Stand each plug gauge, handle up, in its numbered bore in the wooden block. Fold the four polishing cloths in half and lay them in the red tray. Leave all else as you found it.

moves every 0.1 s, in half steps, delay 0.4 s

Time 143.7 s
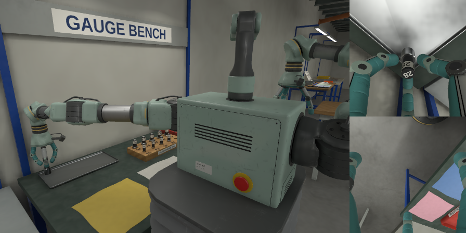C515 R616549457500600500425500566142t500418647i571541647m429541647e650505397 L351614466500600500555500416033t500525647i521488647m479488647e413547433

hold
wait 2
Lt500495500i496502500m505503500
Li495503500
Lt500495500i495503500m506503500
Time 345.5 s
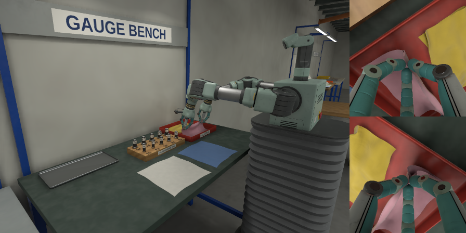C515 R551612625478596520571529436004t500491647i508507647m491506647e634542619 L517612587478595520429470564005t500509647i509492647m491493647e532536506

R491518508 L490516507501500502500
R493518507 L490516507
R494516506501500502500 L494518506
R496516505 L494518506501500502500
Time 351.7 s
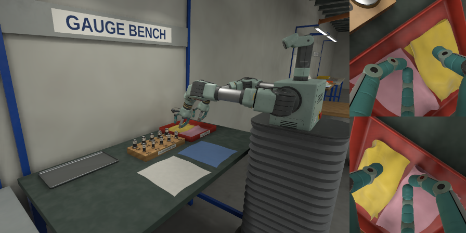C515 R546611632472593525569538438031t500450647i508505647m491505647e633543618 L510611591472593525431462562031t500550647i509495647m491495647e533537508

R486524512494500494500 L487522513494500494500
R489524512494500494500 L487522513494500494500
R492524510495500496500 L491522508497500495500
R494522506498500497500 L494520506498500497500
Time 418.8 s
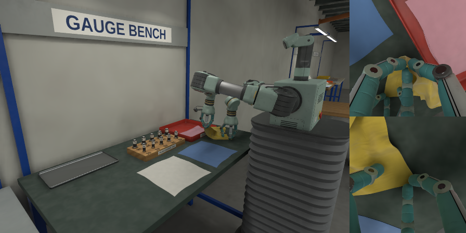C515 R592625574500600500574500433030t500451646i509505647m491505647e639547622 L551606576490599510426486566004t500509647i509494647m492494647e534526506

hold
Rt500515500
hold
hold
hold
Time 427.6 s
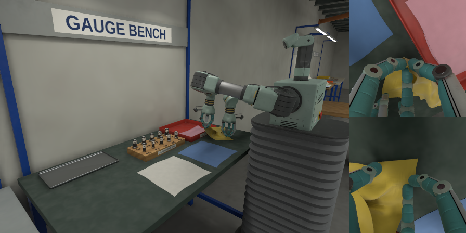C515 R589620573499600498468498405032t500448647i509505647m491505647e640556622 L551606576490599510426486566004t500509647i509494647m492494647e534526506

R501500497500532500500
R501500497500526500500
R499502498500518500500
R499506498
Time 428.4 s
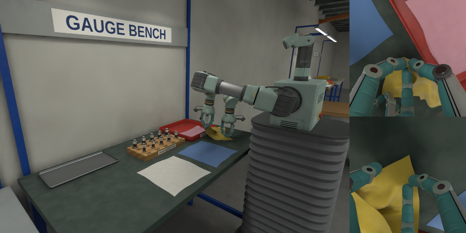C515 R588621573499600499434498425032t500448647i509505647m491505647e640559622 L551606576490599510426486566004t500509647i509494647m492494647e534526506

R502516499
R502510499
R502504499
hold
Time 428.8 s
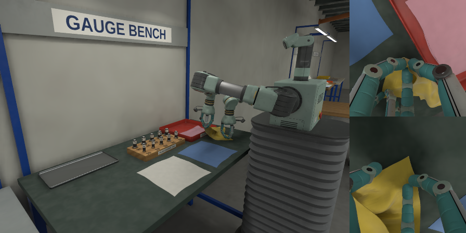C515 R588624573499600499433498426032t500448647i509505647m491505647e640561621 L551606576490599510426486566004t500509647i509494647m492494647e534526506

hold
hold
Rt500513500
hold
Rt500513499
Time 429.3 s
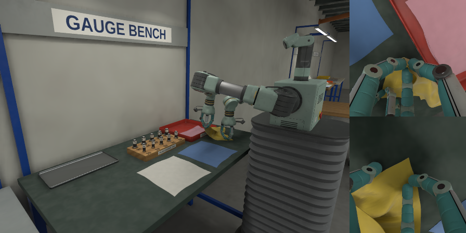C515 R588625573498600499433498426031t500448647i509505647m492504647e640562621 L551606575490599510426486566004t500509647i509494647m492494647e534526506

Rt500514498
Rt500512498
Rt500501500
Rt500494501
Rt500492501
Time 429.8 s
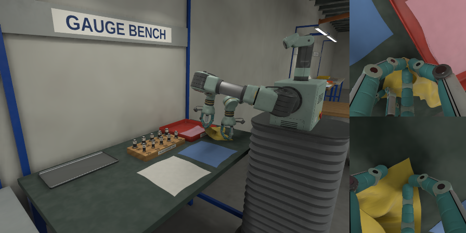C515 R588625573498600499433498426024t500459647i509505647m492505647e640562621 L551606576490599510426486566004t500509647i509494647m492494647e534527506

hold
hold
hold
Rt500510500
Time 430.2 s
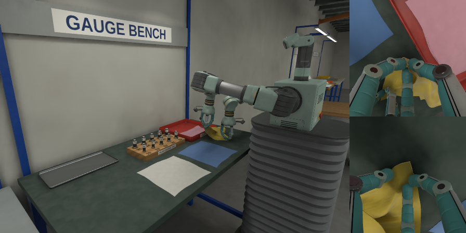C515 R588625573498600499433498426020t500465646i509505646m492504646e640562621 L551606576490599510426486566004t500509647i509494647m492494647e534527506

Rt500513500
hold
hold
hold
hold
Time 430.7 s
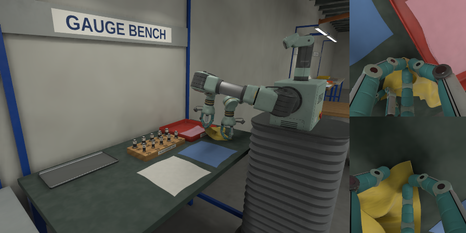C515 R588625573498600499433498426021t500463646i509505646m492504646e640562621 L551606576490599510426486566004t500509647i509494647m492494647e534526506

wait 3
Rt500511500
hold
hold
Rt500506500
Rt500503500
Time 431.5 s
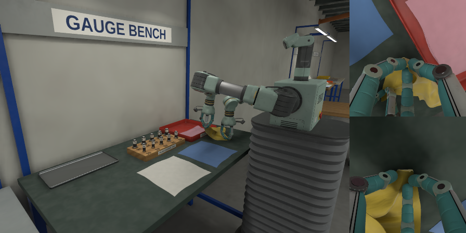C515 R588625573498600499433498426014t500473646i509505646m492504646e640562621 L551606576490599510426486566004t500509647i509494647m492494647e534526506

hold
hold
Rt500501498
hold
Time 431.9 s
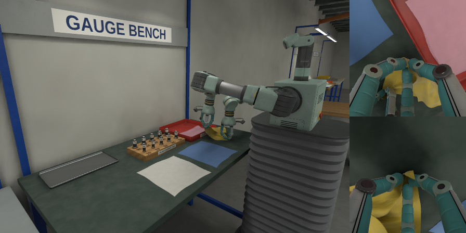C515 R588625573498600499433498426007t500484647i509505647m492505647e640562621 L551606576490599510426486566004t500509647i509494647m492494647e534526506

hold
Rt500500501
hold
hold
hold
Rt500510498
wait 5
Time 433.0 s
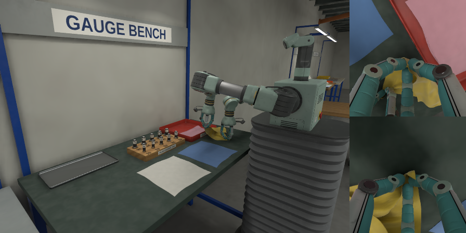C515 R588625573498600499433498426006t500486647i509505647m492505647e640562621 L551606576490599510426486566004t500509647i509494647m492494647e534526506

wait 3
R502496499 L502496496
R502490499 L502494496
R503482501 L502490496
R504472502 L502486496
R503468505 L505484497
R503468505 L505482497
R503470505500496500500 L505482497
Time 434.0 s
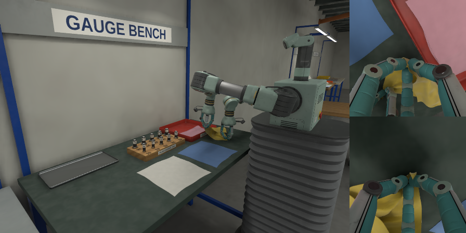C515 R588625573499600499433498426003t500492646i508506647m491506647e640562621 L551605575490599510426486566004t500509647i509494647m492494647e534526506

R504472507502492499500 L505482497
R504472509502484499500 L504482495
R505470511502480499500 L504482495
R507464514503474501500 L506480494
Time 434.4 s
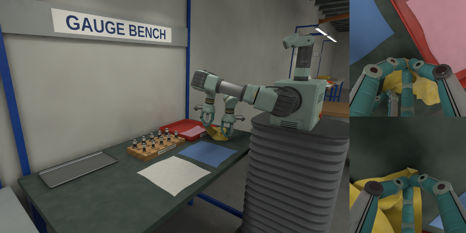C515 R588620574498600499433498426002t500494645i508506647m491506647e640559622 L551603575490599510426486566004t500509647i509494647m492494647e534525506

R508458519503470501500 L507478496
R509454521503466501500 L508474495
R508452523503464501500 L510470493499500498500
R508450523503462501500 L512466492
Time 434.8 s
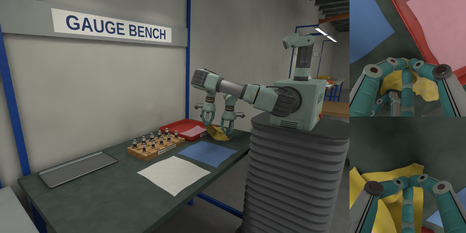C515 R588616576499600499440499420002t500494645i508506647m491506647e641556623 L551601575490599510426486566004t500509647i509494647m492494647e534523505

R508450523503462501500 L513462491
R508450523503462501500 L512460490497500499500
R508450523503464501500 L514458488
R510450522503464501500 L514458488
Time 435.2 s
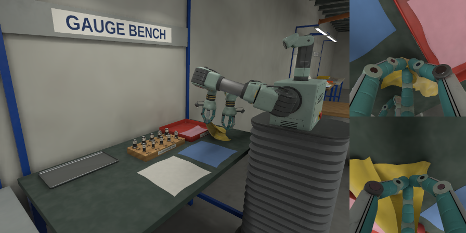C515 R590609579498600501455500411002t500494645i508506647m491506647e643549625 L552597574490599510426486566004t500509647i509494647m492494647e534521505

R510450522503464501500 L515458490499500498500
R508450523503462501500 L515460490
R508450523504462499500 L513460491
R507450522504462499500 L512458490499500498500
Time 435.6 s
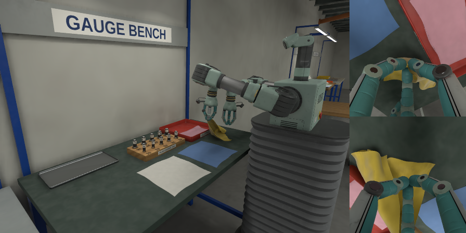C515 R591602583498600502475501403002t500494645i508506647m491506647e646542626 L554591573490599509426487566004t500509647i509494647m492494647e535517504

R508450523504464499500 L512458490
R508450523503464501500 L512458490
R510450522503464501500 L513458491
R508450523503464501500 L514458493
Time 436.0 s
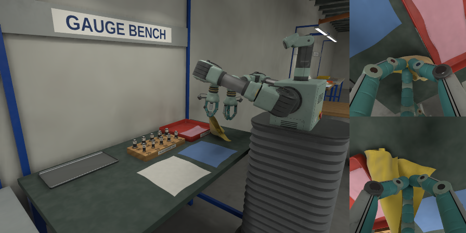C515 R592594587497600503496503400002t500494645i508506647m491506647e649535627 L556585572491599508426488566004t500509647i509494647m492494647e536513502

R508448523503464501500 L513456494
R508446523504464499500 L513456494
R507444522504464499500 L511458495
R507444522504464499500 L511458495
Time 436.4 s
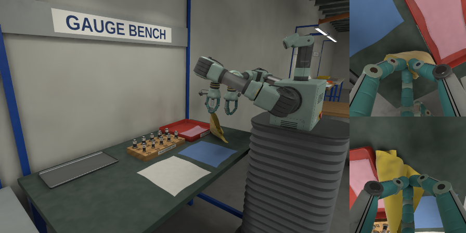C515 R593586591496600504516504401002t500494645i508506647m491506647e653528628 L558579570492599508426489566004t500509647i509494647m491494647e537509501

R507444522504464499500 L511458495
R508444523504464499500 L511456495
R508444523504464499500 L513456494
R508444523504464499500 L513460494
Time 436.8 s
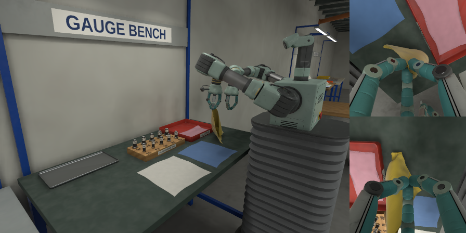C515 R594578595495600505536506407002t500494645i508506647m491506647e657521628 L560572570492599508426489566004t500509647i509494647m491494647e539505500

R507444522506464501500 L512462492
R506448520504468502500 L508466495
R505452518503470501500 L507470496
R505460516503476501500 L507476496
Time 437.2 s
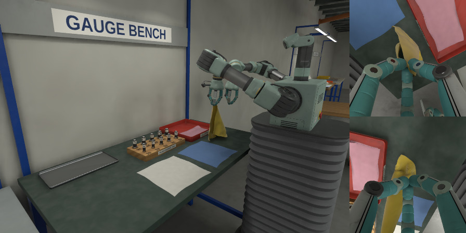C515 R595571599495600506551508415002t500494645i508506647m491506647e661515627 L561566569492599508426489566004t500509647i509494647m491494647e540502500

R505468511503480501500 L505480497
R504476507503486501500 L505484497
R502484503502490499500
hold
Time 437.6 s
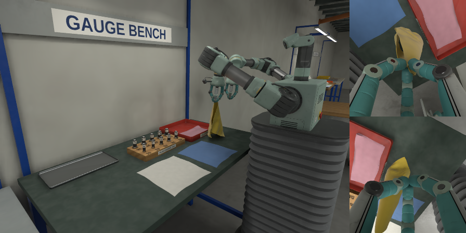C515 R596562603493599507568510427002t500494645i508506647m491506647e665510626 L563560569492599508426489566004t500509647i509494647m491494647e542498499

hold
R501496497
hold
hold
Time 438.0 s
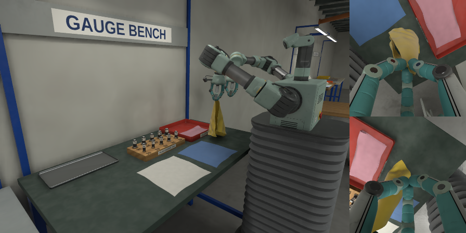C515 R596558605492599507573511433002t500494645i508506647m491506647e666507625 L564558569492599508426489566004t500509647i509494647m491494647e543497499

hold
hold
hold
hold
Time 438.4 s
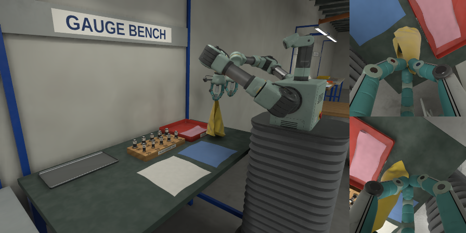C515 R596558605493599507574510434002t500494645i508506647m491506647e666507625 L564558569492599508426489566004t500509647i509494647m491494647e543497499

hold
hold
hold
hold
